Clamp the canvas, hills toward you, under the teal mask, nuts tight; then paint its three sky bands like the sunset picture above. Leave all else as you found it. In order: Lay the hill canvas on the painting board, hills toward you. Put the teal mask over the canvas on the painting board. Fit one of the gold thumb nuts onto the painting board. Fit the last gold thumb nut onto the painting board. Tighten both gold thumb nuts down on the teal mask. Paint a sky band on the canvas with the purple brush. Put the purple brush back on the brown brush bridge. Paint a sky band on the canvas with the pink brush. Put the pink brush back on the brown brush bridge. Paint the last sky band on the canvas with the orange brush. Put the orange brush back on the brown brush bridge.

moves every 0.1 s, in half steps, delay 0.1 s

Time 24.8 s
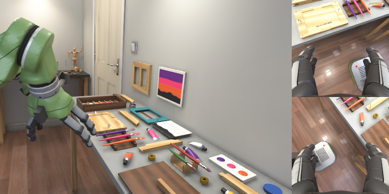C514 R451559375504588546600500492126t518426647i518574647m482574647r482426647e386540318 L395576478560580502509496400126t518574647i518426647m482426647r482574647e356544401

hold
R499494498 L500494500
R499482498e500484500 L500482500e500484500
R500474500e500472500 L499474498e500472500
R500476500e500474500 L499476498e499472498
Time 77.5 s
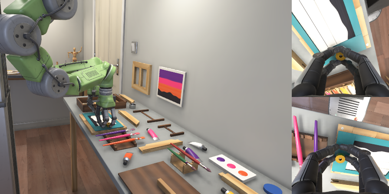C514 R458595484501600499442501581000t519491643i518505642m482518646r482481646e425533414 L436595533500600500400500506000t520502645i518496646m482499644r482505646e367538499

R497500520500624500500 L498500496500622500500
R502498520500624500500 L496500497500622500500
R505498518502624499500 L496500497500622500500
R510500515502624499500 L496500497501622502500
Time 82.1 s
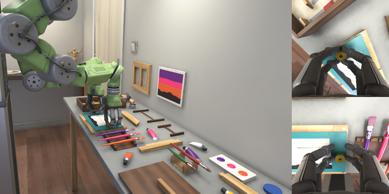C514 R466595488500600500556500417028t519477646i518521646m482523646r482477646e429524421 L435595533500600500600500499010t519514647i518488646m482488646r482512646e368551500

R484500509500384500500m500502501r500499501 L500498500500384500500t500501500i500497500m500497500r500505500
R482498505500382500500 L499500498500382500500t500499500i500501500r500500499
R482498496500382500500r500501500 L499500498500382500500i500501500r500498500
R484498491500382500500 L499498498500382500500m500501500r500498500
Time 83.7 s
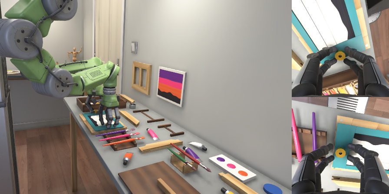C514 R462595486500600500428500570035t519475646i518525646m482526647r482475647e427534417 L435595533500600500402500482017t519517647i518483647m482483647r482517646e367537499

R500500500500380500500 L499498498500382500500
R499498498500382500500 L499500498500382500500
R497498499500382500500 L500500500502382499500
R500498500500382500500 L500498500502382499500
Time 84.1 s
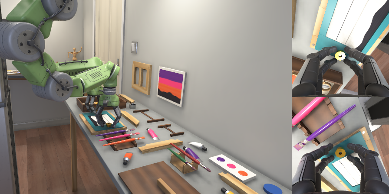C514 R462595486500600500400500493035t519475646i518525646m482526647r482475647e427537417 L435595533500600500449500414017t519517647i518483647m482483647r482517646e367533499

R500500500500380500500 L500498500500382500500
R499500498500380500500 L499498498500382500500
R499500498500382500500 L499500498500382500500
R499498498500382500500 L499500498500382500500
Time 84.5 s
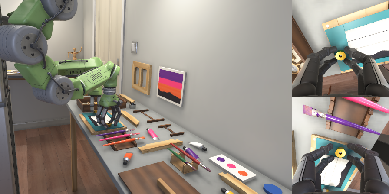C514 R462595486500600500440500420035t519475646i518525646m482526647r482475647e427540418 L435595533500600500529500404017t519517647i518483647m482483647r482517646e367529499

R500498500500382500500 L500498500500380500500
R500500500500390500500 L499498498500390500500
R497500499500428500500 L500498500500428500500
hold
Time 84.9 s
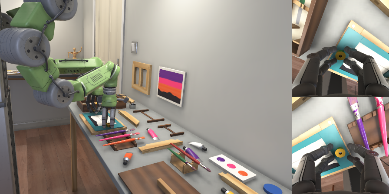C514 R462595486500600500514500401035t519475646i518525646m482526647r482475647e427543418 L435595533500600500589500454017t519517647i518483647m482483647r482517646e367526499

hold
R500500500500500500500 L499500498
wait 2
Rt500502500i500498500m500497500r500503500 Lt500497500i500503500m500503500r500498500
Rt500504500i500496500m500494499r500505500 Lt500495500i500505500m500505500r500496500
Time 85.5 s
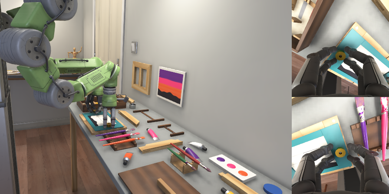C514 R462595486500600500520500402035t519475646i518525646m482526647r482475647e427543418 L435595533500600500591500459017t519517647i518484647m482483647r482517646e367525499

Rt500504500 Lt500495500i500505500m500505500r500496500
Rt500504500i500496500m500495500r500505500 Lt500495500i500505500m500506500r500496500
Rt500504500i500496500m500496500r500505500 Lt500495500i500505500m500506500r500495500
Rt500504500i500496500m500496500r500505500 Lt500495500i500505500m500506500
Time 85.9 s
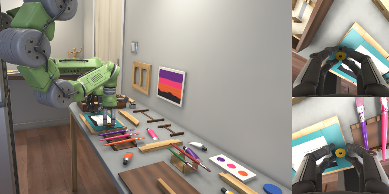C514 R462595486500600500520500402025t519480646i518521646m482520646r482481647e427543418 L435595533500600500591500459005t519511647i518489647m482489647r482512646e367525499

Rt500504500i500496500m500495500r500505500 Lt500494500i500505500m500501500r500495500
Rt500504500i500496500m500496500r500505500 Li500505500m500500499r500495500
Rt500504500i500496500m500496500r500505500 Lt500497499i500503499m500505498r500498499
Rt500504500i500496500m500495500r500505500 Lt500494496i500509495m500512495r500492496
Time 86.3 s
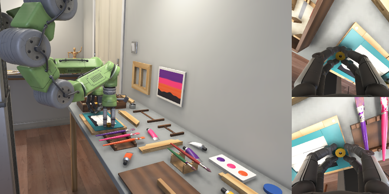C514 R462595486500600500520500402015t519485646i518516646m482515646r482486647e427543418 L435595533500600500591500459000t519506648i518492648m482491647r482509647e367525499

Rt500504500i500496500r500505500 Lt500490494i500515492m500518492r500486493
Rt500504500i500496500m500495500r500505500 Lt499489494i500517491m500517492r500484492
R499498498t500504500i500496500m500495500r500505500
Rt500504500i500496500m500495500r500505500
